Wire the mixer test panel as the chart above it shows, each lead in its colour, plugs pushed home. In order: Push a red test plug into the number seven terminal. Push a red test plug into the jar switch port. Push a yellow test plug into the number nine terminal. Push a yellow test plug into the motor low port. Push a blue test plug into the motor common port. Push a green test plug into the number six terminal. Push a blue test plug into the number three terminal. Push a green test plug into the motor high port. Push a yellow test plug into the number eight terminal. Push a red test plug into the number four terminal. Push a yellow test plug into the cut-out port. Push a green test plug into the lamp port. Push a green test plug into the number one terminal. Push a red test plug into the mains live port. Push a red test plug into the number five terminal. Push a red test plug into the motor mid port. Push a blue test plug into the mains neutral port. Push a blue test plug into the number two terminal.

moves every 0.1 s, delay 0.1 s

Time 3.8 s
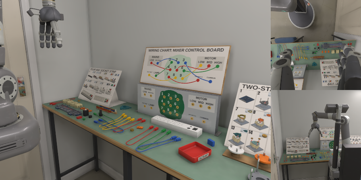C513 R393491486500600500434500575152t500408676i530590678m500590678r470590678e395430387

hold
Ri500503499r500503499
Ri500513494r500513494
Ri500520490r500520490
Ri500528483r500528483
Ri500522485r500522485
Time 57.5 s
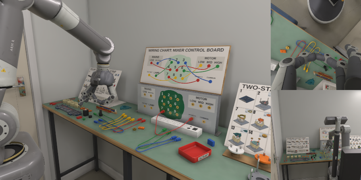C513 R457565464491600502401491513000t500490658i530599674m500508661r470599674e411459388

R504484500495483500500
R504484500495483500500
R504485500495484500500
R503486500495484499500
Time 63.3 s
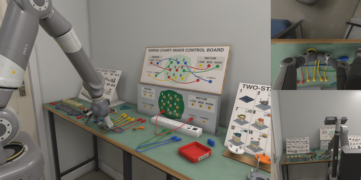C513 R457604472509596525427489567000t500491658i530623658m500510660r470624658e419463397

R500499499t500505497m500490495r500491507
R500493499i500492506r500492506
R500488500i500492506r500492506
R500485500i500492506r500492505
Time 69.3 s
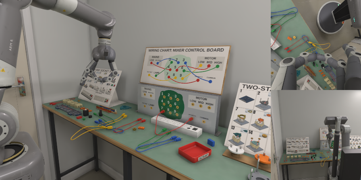C513 R460538463493599493403491478000t500491658i530594676m500509660r470595676e409459387

hold
hold
hold
hold
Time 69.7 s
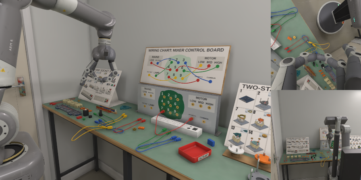C513 R460538463493599493403491478000t500491658i530594676m500509660r470595676e409459387

hold
hold
R500504501502507501500
R500509501505515501500t500503497i500505498m500493495r500505498
R500510501506517501500t500496499i500517491m500500498r500516492
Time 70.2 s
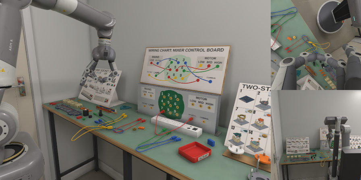C513 R460539463491600496401491486000t500491658i530594676m500509660r470595676e409458386

R499509501506517501500t500490500i500519489m500508500r500522487
R500510501506517500500t500489501i500520487m500509501r500520487
R500510501506517500500i500517487m500508501r500514489
R500510501506516500500i500511491r500510492
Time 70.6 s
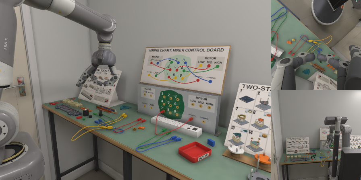C513 R459544464491599508402490515012t500481658i530619662m500517660r470619662e405458383

R499510501506516499500i500506495
R499510501506517499500
R499509501506517498500
R499510502506516498500
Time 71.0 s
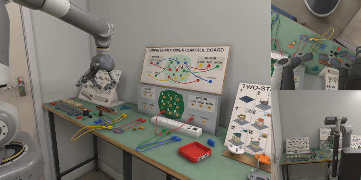C513 R459549465496598519409489539016t500480658i530625657m500519660r470625657e400457379

R499510502506516498500
R499510501505517497500
R499509501505516497500
R498509502505516497500
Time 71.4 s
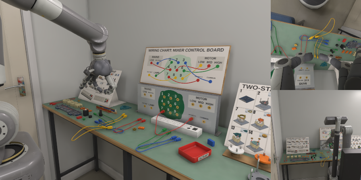C513 R459553466504597526420488558016t500480658i530625657m500519660r470625657e395456376

R499510502505517496500
R498510502505516496500
R498510502504516496500
R499510502503517496500
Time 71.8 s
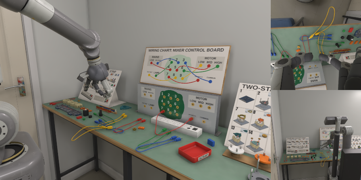C513 R459557467516594530436487576016t500480658i530625657m500519660r470625657e391456374

R499510502503517495500
R499510502504516495500
R499510502504516495500
R499510502503517495500
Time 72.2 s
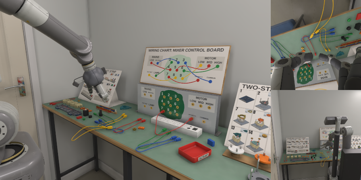C513 R459562468530591529457486589016t500479658i530625657m500519660r470625657e389457374

R498511503502517495500
R498512503502516494500
R499515502501516494500
R499521502501515495500
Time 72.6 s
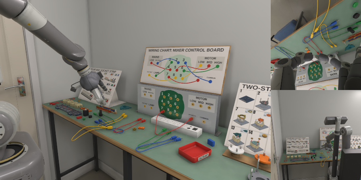C513 R458567469544587522480485597016t500480658i530625657m500519660r470625657e392457378

R499526502501514496500
R499531502501512496500
R500537502501509496500
R500539502501505497500e543512527
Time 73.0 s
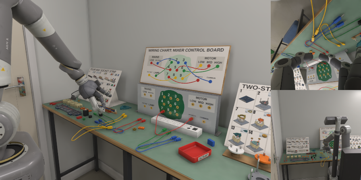C513 R458580470553584514499485599016t500480658i530625657m500519660r470625657e409459388

R499533501500503499500e533511522
R500522499e519508515
R499510499
hold
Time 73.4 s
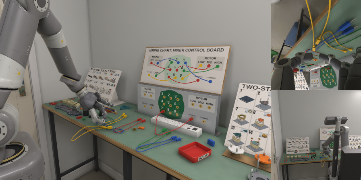C513 R458592470555583511503485599016t500479658i530625657m500519660r470625657e419462395

hold
R500500500
hold
R502505500
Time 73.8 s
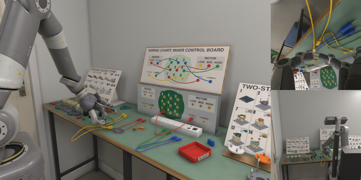C513 R458592470555583511503485599016t500480658i530625657m500519660r470625657e419462395

R504511499500501500500
R505515500
R505516500500501500500
R505513499
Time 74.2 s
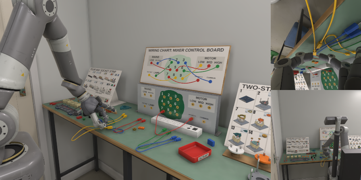C513 R460598470555583511504485599016t500480658i530625657m500519660r470625657e424465400

R506509499
R504504499
R501501500
hold
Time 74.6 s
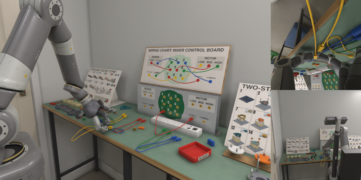C513 R462601470555583510504485599016t500480658i530625657m500519660r470625657e426466401

hold
Rt500503500m500497500
Rt500506500m500495500
Rm500495500
Rm500495500
Rt500504500m500495500
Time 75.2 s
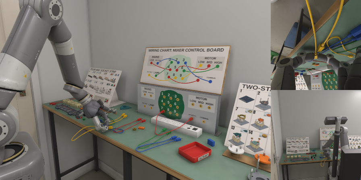C513 R462601470555583511504485599005t500485658i530625657m500513661r470625657e426466401

Rm500495500
Rt500503497i500498502m500493496r500498501
Rt500507494i500493506m500485490r500495504
Rt500512490i500493506m500478484r500493506
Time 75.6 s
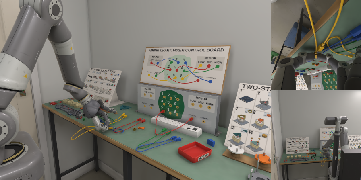C513 R462601470555583511504485599004t500484658i530621660m500512661r470621659e426466401

Rt500513491i500492506r500492506
Rt500515491i500492506m500478485r500492506
Ri500492506r500492506
Ri500492505r500492505
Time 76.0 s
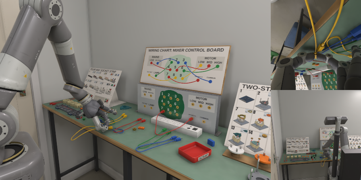C513 R462601470555583511504485599004t500485659i530612667m500512660r470612667e426466401

R500496500i500492505r500492505
R499491500500499500500i500492505r500492505
R495484499500497500500i500492505r500492505
R492478499500495500500i500492504r500492505
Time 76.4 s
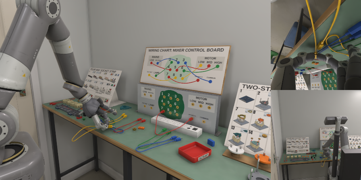C513 R460595470555583512501485599004t500485659i530602673m500512660r470602673e422464398

R489470499500492500500
R486464499500488500500
R485463499500486500500t500515490i500496501r500499500
R487466499500486500500
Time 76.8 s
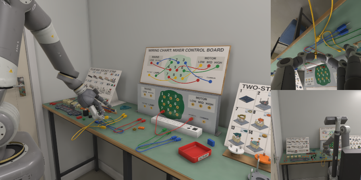C513 R455582470552583521485484598004t500485659i530597675m500512660r470598676e403458385

R490472501500488501500
R492477501500490501500r500498501
R496485501500494500500
hold
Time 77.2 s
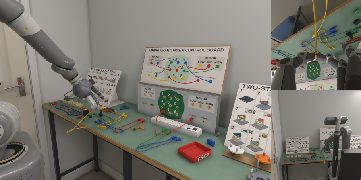C513 R451572470549583529471484594004t500485659i530594676m500512660r470596676e387457376

hold
hold
hold
hold
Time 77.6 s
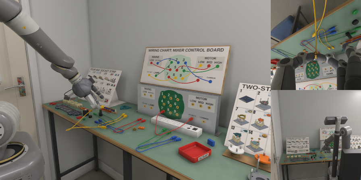C513 R451572470548583529471484594004t500485659i530594676m500512660r470596676e387457376

Ri500511495m500478486r500513493
Ri500513493
Ri500513493r500513492
Ri500513492r500513491
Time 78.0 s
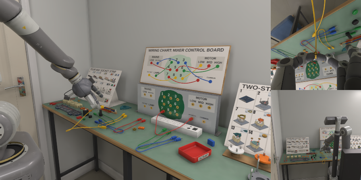C513 R451572470548583529471484594004t500485659i530607669m500512660r470609669e387457376

Ri500513491r500512491
Ri500512491r500512491
Ri500509493r500511491
hold
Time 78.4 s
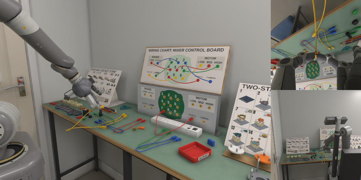C513 R451572470548583529471484594004t500485659i530621659m500512660r470624657e387457376

hold
R502488501498496503500
R503476502497493505500
R504469502497491506500
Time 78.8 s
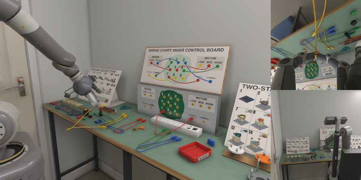C513 R452567471544585529466485593004t500485659i530622659m500512660r470626656e385457374

R504466503496491507500e504500487
R505462505496490507500e511499489
R506456505495488508500e511499494
R506452505494489508500
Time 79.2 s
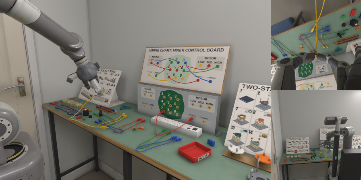C513 R453550472530591530453487587004t500485659i530622658m500512660r470626655e388457369

R506452505494490507500
R506452505494490507500
R506451505494491506500
R506451506494493505500
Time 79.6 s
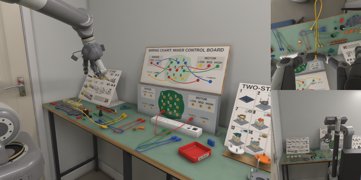C513 R456525475516596525440489579004t500485659i530622658m500512660r470626655e392456373

R507452506495494504500
R510453508497494503500
R513455511498494501500
R517459515500494499500
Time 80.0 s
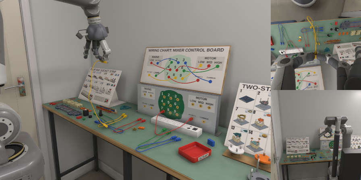C513 R459507478511597522433491574004t500485659i530622658m500512660r470626655e400457380

R523465519503495496500
R529473523506496493500
R533482527509498491500
R535490530511499489500
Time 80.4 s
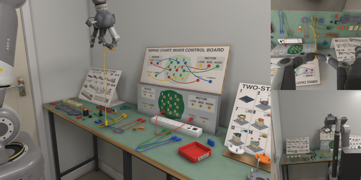C513 R471495488517594531428491569004t500485659i530622658m500512660r470626655e407459388

R536496530512500488500
R536499530512501488500
R534501529512501489500
R529502525511501491500
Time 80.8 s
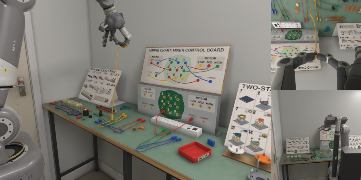C513 R486494502532583545427491567004t500485659i530622658m500512660r470626655e411460391

R522502518509501492500
R514501511506501494500
R506501505
hold
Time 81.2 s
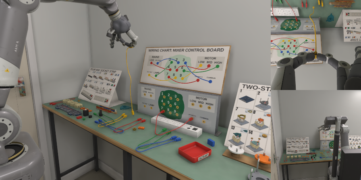C513 R493494508538577551427491567004t500485659i530622658m500512660r470626655e412460392

hold
hold
hold
hold
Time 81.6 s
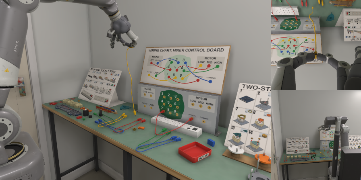C513 R493494508539576552427491567004t500485659i530622658m500512660r470626655e411460392

hold
hold
hold
hold
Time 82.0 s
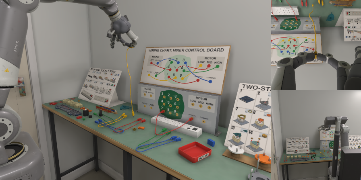C513 R493494508539576552427491567004t500485659i530622658m500512660r470626655e411460392

hold
hold
hold
hold
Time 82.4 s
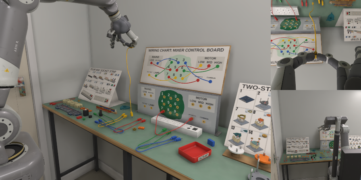C513 R493494508539576552427491567004t500485659i530622658m500512660r470626655e411460392

hold
hold
hold
hold
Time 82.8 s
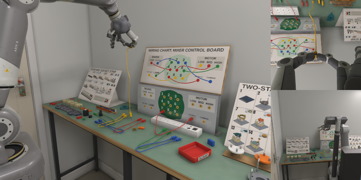C513 R493494508539576552427491567004t500485659i530622658m500512660r470626655e411460392

hold
hold
hold
hold
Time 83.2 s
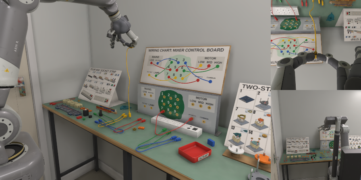C513 R493494508539576552427491567004t500485659i530622658m500512660r470626655e411460392

hold
hold
hold
hold
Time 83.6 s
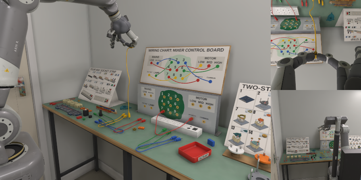C513 R493494508539576552427491567004t500485659i530622658m500512660r470626655e411460392

hold
hold
hold
hold
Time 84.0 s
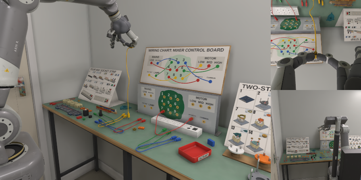C513 R493494508539576552427491567004t500485659i530622658m500512660r470626655e411460392

hold
hold
hold
hold
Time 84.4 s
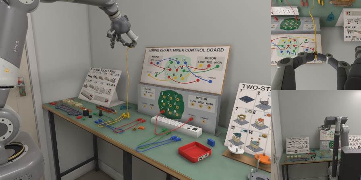C513 R493494508539576552427491567004t500485659i530622658m500512660r470626655e411460392

hold
hold
hold
hold
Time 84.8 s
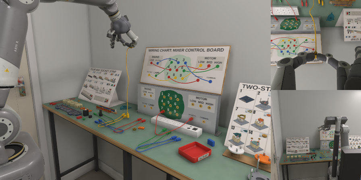C513 R493494508539576552427491567004t500485659i530622658m500512660r470626655e411460392

hold
hold
hold
hold
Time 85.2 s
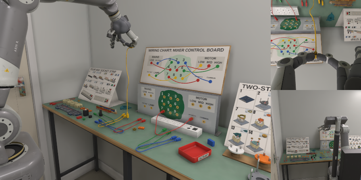C513 R493494508539576552427491567004t500485659i530622658m500512660r470626655e411460392

hold
R502496497
R504493495499500501500
R507491492498500502500
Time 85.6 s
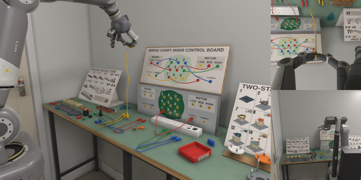C513 R494493507538577551427491567004t500485659i530622658m500512660r470626655e412460392

R509490490498500502500
R511489486498499502500
R512489482498499502500
R514491480498500502500
